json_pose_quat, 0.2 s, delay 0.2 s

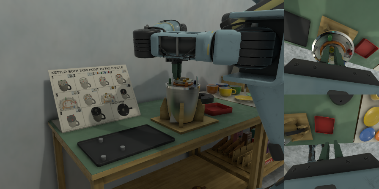R 393 -329 297, -1 0 -100, 1 -100 0, 16. L 480 11 228, -2 0 -100, -3 -100 0, 16. Base. Camera -159 874 395, 69 -68 -23, -70 -71 0
{"right": {"position": [0.393, -0.329, 0.297], "rotation": [0.001, -1.000, -0.003, 0.006], "gripper": 0.016}, "left": {"position": [0.480, 0.011, 0.228], "rotation": [0.001, 1.000, -0.015, -0.008], "gripper": 0.016}, "base": [0.000, 0.000, 0.000]}

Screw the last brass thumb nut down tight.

{"left": {"position": [0.480, 0.012, 0.228], "rotation": [-0.001, 1.000, 0.002, -0.007], "gripper": 0.031}}
